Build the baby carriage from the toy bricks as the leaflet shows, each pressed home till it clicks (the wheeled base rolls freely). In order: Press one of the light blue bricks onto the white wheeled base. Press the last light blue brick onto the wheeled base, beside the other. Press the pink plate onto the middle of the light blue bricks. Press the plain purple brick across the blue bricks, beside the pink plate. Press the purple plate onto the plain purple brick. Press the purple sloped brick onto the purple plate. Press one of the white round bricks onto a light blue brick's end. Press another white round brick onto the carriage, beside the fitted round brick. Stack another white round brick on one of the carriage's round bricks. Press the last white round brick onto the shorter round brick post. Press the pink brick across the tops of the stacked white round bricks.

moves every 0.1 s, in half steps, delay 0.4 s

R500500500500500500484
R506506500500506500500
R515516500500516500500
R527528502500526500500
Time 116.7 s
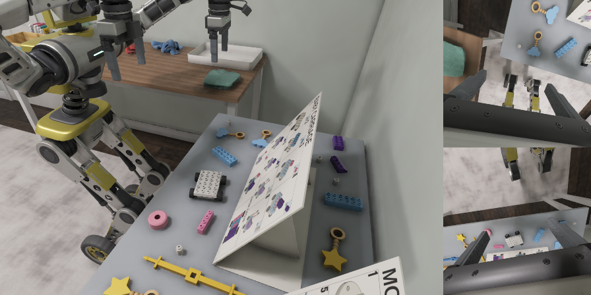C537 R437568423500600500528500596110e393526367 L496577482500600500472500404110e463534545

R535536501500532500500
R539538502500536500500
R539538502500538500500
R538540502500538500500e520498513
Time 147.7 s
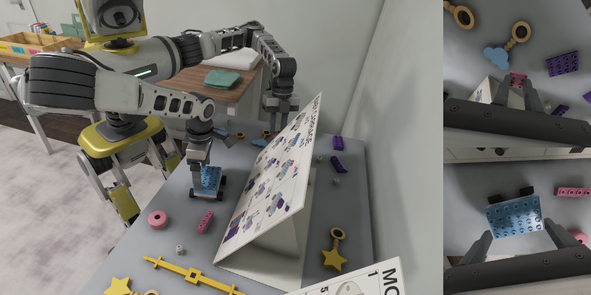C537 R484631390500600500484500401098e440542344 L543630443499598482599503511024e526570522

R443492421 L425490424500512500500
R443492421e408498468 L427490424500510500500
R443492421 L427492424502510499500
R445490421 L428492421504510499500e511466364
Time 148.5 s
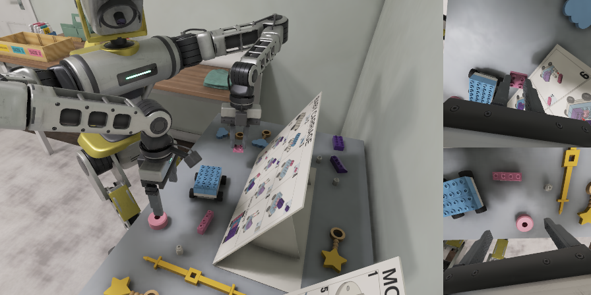C537 R463623361500600500484500401098e405539327 L508624412496599483600503494024e542558485

R485498478 L466520462501506497500
R495500493 L486522486
R500500500 L497514499500500500500
hold
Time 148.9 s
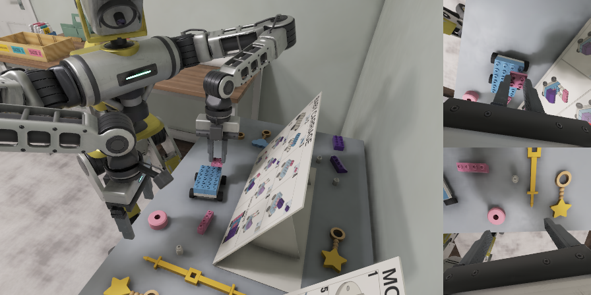C537 R452621345500600500484500401098e386545324 L493624395497599487599501487024e540553456

hold
L500500500
hold
L501506497
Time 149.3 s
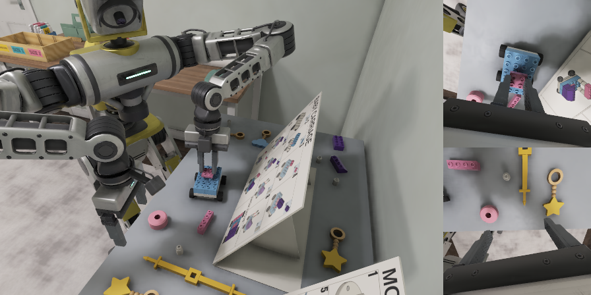C537 R450621342500600500484500401098e383547324 L488628390498599488599500484024e538555447

L501510497
L500512500
L500508500
L500504500
hold
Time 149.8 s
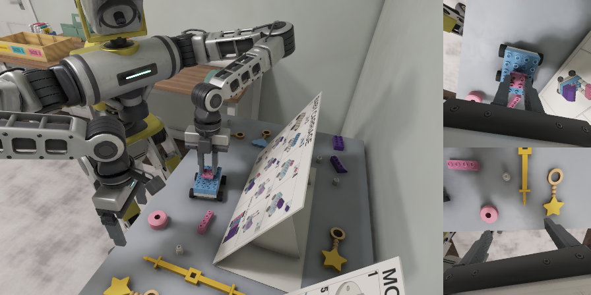C537 R450621343500600500484500401098e383546324 L488629390498599488599500484024e537555447

hold
L500508500514500499500
L500514500525500497500
L500518500518500497500
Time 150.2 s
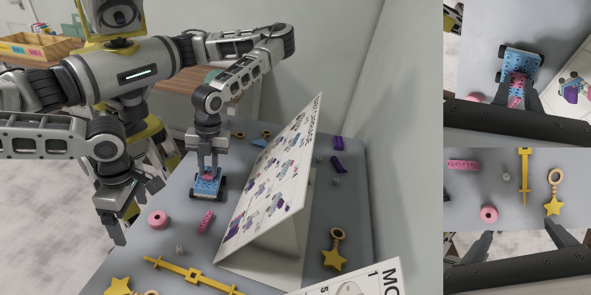C537 R450621343500600500484500401098e383546324 L488630390498599488599500484024e538556446

L501520502508500499500
hold
hold
hold
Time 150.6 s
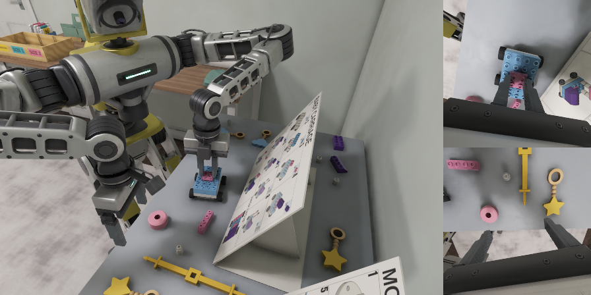C537 R450621343500600500484500401098e383546324 L488631390500600498599500484024e536556442

hold
hold
L501508504
L501500504
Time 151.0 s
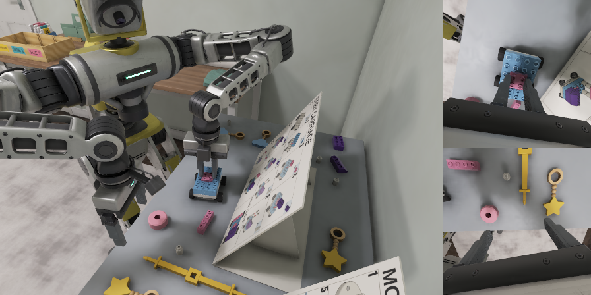C537 R450621343500600500484500401098e383546324 L488631390500600499599500484024e535556441

L501498502
L500498500500500500510
L500498500500500500509
hold
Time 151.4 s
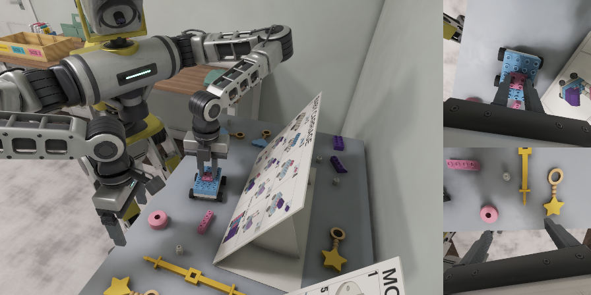C537 R450621343500600500484500401098e383547324 L488631390500600500599500484024e535556441

L500500500
L501498502
L510482513500508500500
L524468527500516500500
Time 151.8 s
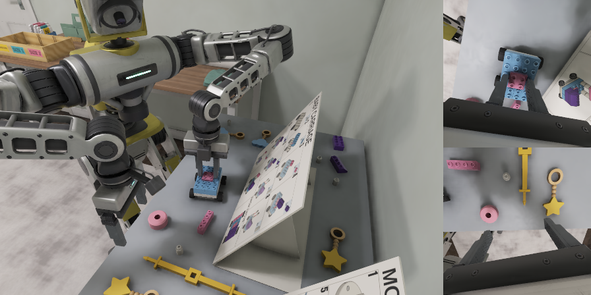C537 R450621343500600500484500401098e383546324 L488631390500600500599500484033e535556441

L544468551500526500500e522480571
L558476572500532500540e529486600
L567484581500536500540e525498613
L569488582500536500540
L567492583502536499512
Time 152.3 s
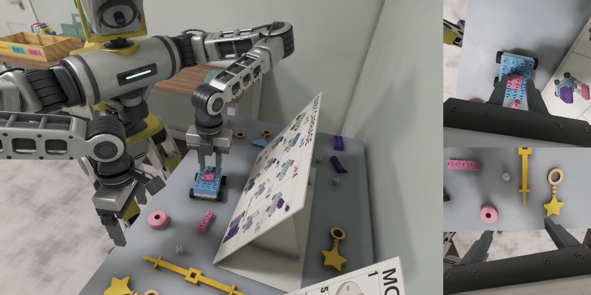C537 R450621342500600500484500401098e383546324 L491627393500600500598500479033e537554446

L567494583502536499500
L569494582500538500500
L571496582500538500500
L572496579502536499500
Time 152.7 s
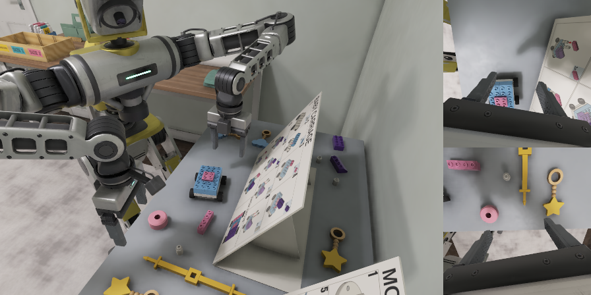C537 R450621343500600500484500401098e383547324 L504623410500600499589500454075e542553470

L577498575502536499500
L584502561501536497500
L592508547501538497500
L601512527502538499500
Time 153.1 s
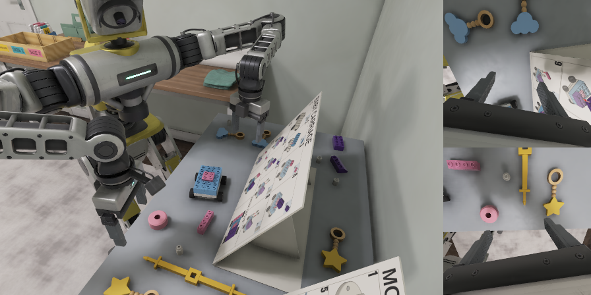C537 R450621343500600500484500401098e383547324 L519622428499600499573500432078e540559497

L604518513502536499500e503496492
L605520506500536500500
L607518505499538498500
L607520505499538498500
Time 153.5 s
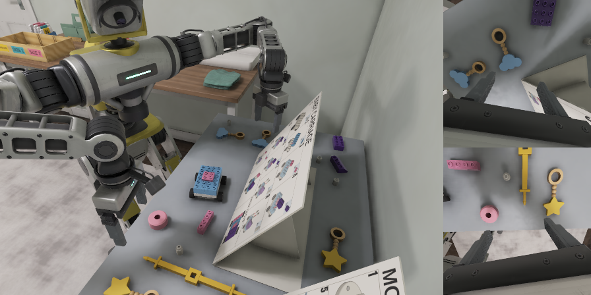C537 R450621343500600500484500401098e383547324 L537622441500600499552499415078e533566514

L606520501499538498500
L606520501501536497500
L606520501501536497500
L606524501499538498500
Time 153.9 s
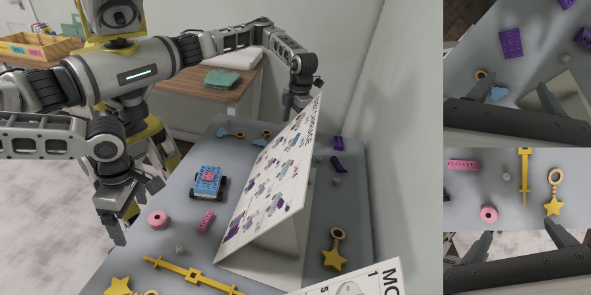C537 R450621343500600500484500401098e383547324 L560626444499600500527500404078e534565511

L601526501499536498500
L581526498499530498500
L555524498499522498500
L529516497499512498500
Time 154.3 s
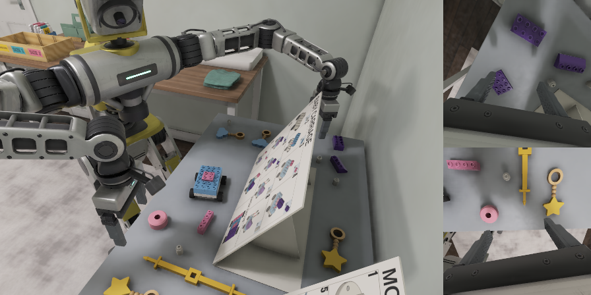C537 R450621343500600500484500401098e383547324 L583631445499600500500500400078e539565501

hold
hold
hold
L501522497
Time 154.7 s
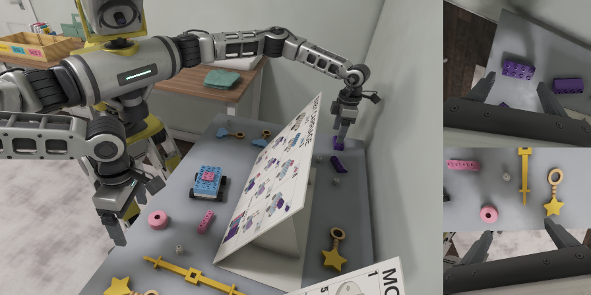C537 R450621343500600500484500401098e383547324 L601636446499600500478500402078e543568487

Re500500500 L501542497e503510486
L499542498
L499526498
L499514498
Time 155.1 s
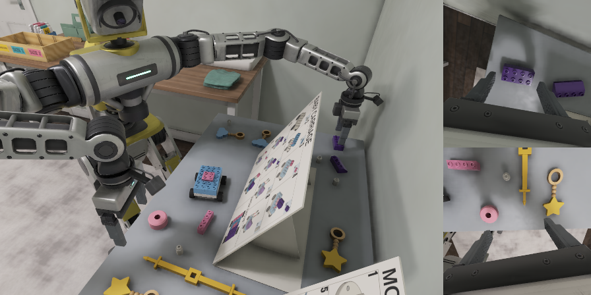C537 R450621343500600500484500401098e383547324 L602637446500600500476500403078e543569486

hold
hold
L500498500500500500460
L501500502500500500460
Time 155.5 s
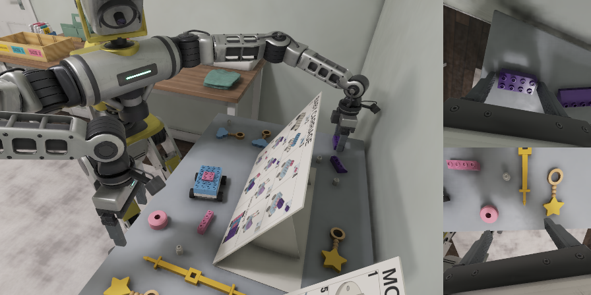C537 R450621343500600500484500401098e383547324 L602644445500600500476500403078e544571484

L501500502500500500460
L500500500500500500490
L500500500502500499490
L500500500500500500490
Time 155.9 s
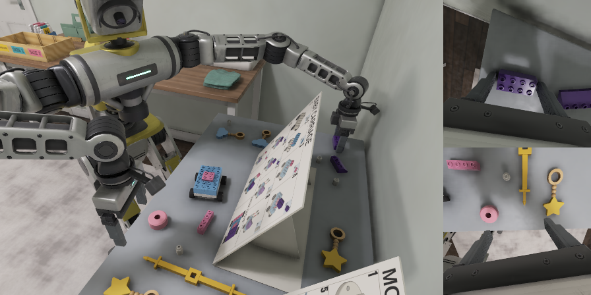C537 R450621343500600500484500401098e383547324 L602645445500600500476500403064e544571484

hold
L500500500500500500500
hold
hold
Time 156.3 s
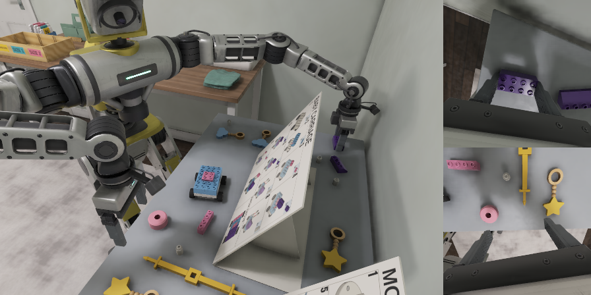C537 R450621343500600500484500401098e383547324 L602645445500600500476500403063e544571483

hold
L487478499500506500500
L469458497500514500500
L439454494500524500500
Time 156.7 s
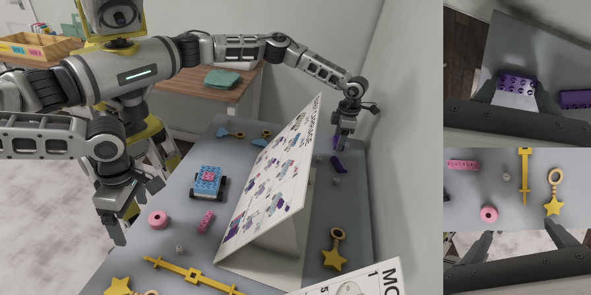C537 R450621343500600500484500401098e383547324 L602645445500600500476500403063e544571483

L415460491501530502500
L401466490501534502500
L397470489501534502500
L395472490501534502500
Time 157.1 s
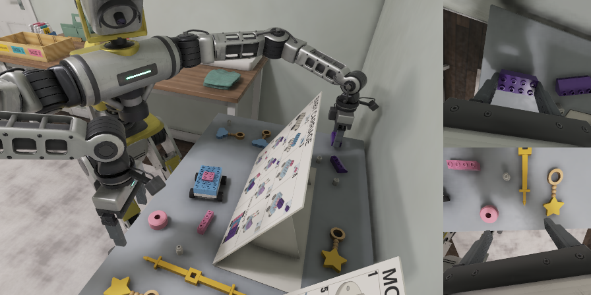C537 R450621343500600500484500401098e383547324 L597639445501600500469500405063e543568488

L395474490501534502500
L395474490499534503500
L396474492499534503500
L396474492501532502500
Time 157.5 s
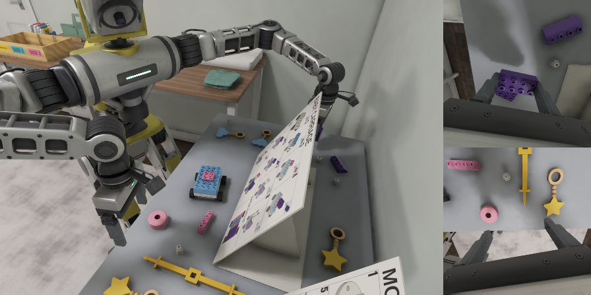C537 R450621343500600500484500401098e383547324 L576632442501600500446501416063e539565502

L398474487501532502500
L403480467501532502500e509482484
L408486448501532502500e522472453
L414492435500532500500e528470431
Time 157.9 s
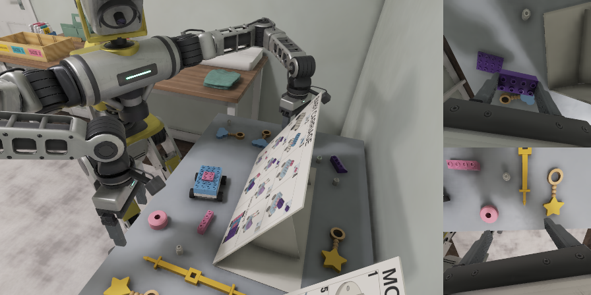C537 R450621343500600500484500401098e383547324 L553626441501600500427500432063e535566510

L418496429498532501500
L423498425499532503500
L424498422501530502500
L428500421500530500500
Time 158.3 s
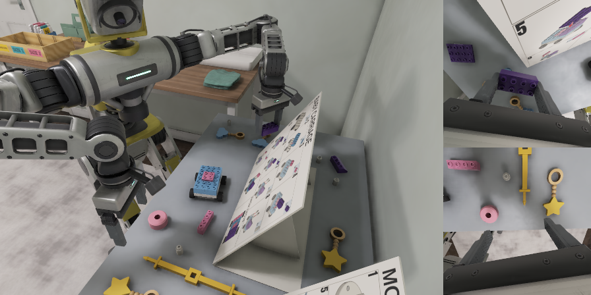C537 R450621343500600500484500401098e383547324 L533622432501600500413501451063e536562506

L429500418498530501500e503480387
L429502418499530503500e494484388
L432502420500530500500e483486386
L432506420498528501500
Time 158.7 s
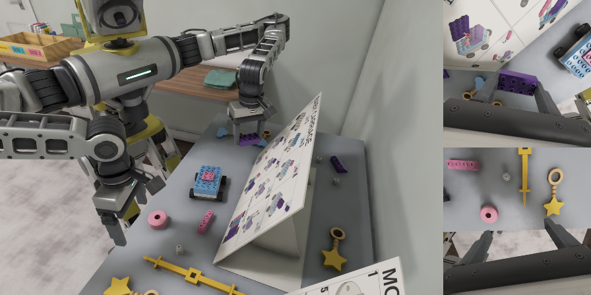C537 R450621343500600500484500401098e383547324 L516622416501600501404501473063e542557485

L432508420498528501500
L436516426498528501500
L445522436500524500500
L467524459500514500500
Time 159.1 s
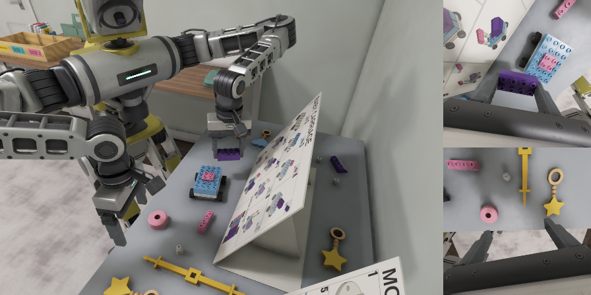C537 R450621343500600500484500401098e383547324 L500622398501600501400501496063e541553460

L487522484498506501500
L499514498498502501500
hold
hold
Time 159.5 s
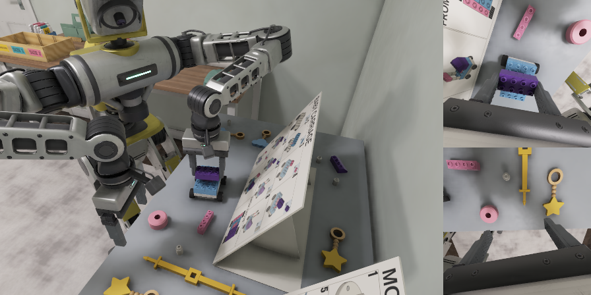C537 R450621342500600500484500401098e383547324 L487626383500600501401500515063e534556438

hold
L502506499
L502514499
L502516499
L502512499
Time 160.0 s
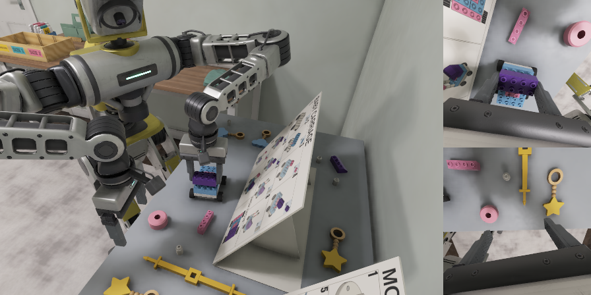C537 R450621343500600500484500401098e383547324 L487628382500600500401500516063e533558436

L500508500
hold
hold
L498504501499500498500
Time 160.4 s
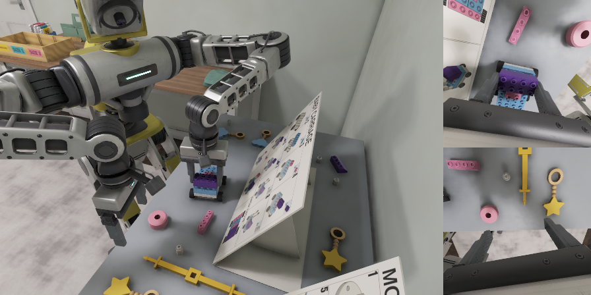C537 R450621343500600500484500401098e383547324 L487631382500600500401500516063e533559436

hold
hold
hold
L498502501
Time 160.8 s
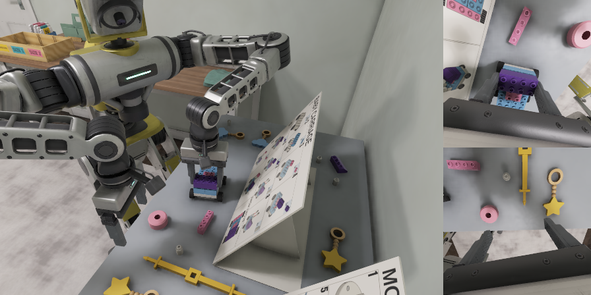C537 R450621343500600500484500401098e383547324 L487631382500600500401500516063e533559436

hold
hold
L499506503
L501512502503500501500
